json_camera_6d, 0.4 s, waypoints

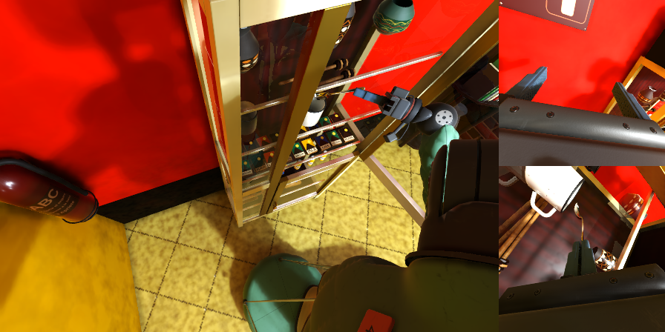R 311 -209 658, -89 -41 20, -37 39 -84, 2. L -515 -2 158, -5 -88 46, 100 -6 -1, 110. Camera 1743, 2 -40 -91
{"right": {"position": [0.311, -0.209, 0.658], "rotation": [-0.268, 0.824, 0.499, -0.373, 0.389, -0.842], "gripper": 0.002}, "left": {"position": [-0.515, -0.002, 0.158], "rotation": [-0.035, -0.463, -0.885, 0.998, -0.059, -0.009], "gripper": 0.110}}

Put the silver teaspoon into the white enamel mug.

{"right": {"position": [0.308, -0.209, 0.656], "rotation": [-0.248, 0.804, 0.540, -0.361, 0.441, -0.822], "gripper": 0.000}, "left": {"position": [-0.515, -0.002, 0.158], "rotation": [-0.034, -0.464, -0.885, 0.998, -0.059, -0.008], "gripper": 0.110}}
